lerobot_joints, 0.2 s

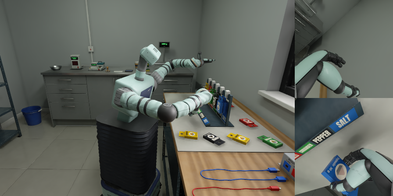R joints 97 41 -66 91 -81 89 -83, 444 73 94, -58 79 -19, 4 -21 -98, 51, tips 13 7 104, 18 70 105, 3 71 105. L joints 147 111 -114 125 67 -126 -130, 501 520 359, 90 42 10, 39 -90 18, 66, tips 13 0 104, 18 -78 105, 4 -78 105. Torso joints 142. Base. Camera 650 -1030 538, -41 85 -33, 90 43 0
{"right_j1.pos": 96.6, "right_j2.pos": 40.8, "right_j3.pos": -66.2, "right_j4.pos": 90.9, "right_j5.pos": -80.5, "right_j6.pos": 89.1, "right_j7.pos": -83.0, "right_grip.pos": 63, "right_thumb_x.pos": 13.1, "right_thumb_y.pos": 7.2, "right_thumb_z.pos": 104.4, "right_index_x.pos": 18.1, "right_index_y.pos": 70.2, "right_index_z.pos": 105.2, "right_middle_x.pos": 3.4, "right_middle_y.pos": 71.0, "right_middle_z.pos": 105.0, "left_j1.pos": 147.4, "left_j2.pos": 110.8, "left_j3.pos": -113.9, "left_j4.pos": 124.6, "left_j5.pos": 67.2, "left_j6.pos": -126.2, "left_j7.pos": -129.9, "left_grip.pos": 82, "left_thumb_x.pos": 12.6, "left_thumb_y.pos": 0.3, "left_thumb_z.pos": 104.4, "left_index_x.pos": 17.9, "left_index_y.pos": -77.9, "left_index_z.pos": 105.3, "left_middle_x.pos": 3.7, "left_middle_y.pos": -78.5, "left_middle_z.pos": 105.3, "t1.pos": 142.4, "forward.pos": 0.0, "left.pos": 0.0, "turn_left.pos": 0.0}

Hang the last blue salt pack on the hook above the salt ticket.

{"right_j1.pos": 92.3, "right_j2.pos": 41.4, "right_j3.pos": -63.3, "right_j4.pos": 90.5, "right_j5.pos": -76.7, "right_j6.pos": 86.5, "right_j7.pos": -78.6, "right_grip.pos": 45, "right_thumb_x.pos": 13.7, "right_thumb_y.pos": 20.0, "right_thumb_z.pos": 103.3, "right_index_x.pos": 17.8, "right_index_y.pos": 61.3, "right_index_z.pos": 104.6, "right_middle_x.pos": 3.4, "right_middle_y.pos": 66.2, "right_middle_z.pos": 104.3, "left_j1.pos": 147.4, "left_j2.pos": 110.8, "left_j3.pos": -113.9, "left_j4.pos": 124.6, "left_j5.pos": 67.2, "left_j6.pos": -126.2, "left_j7.pos": -129.9, "left_grip.pos": 82, "left_thumb_x.pos": 12.5, "left_thumb_y.pos": 0.4, "left_thumb_z.pos": 104.4, "left_index_x.pos": 17.8, "left_index_y.pos": -77.4, "left_index_z.pos": 105.3, "left_middle_x.pos": 3.7, "left_middle_y.pos": -77.8, "left_middle_z.pos": 105.3, "t1.pos": 142.4, "forward.pos": 0.1, "left.pos": -0.1, "turn_left.pos": 0.0}
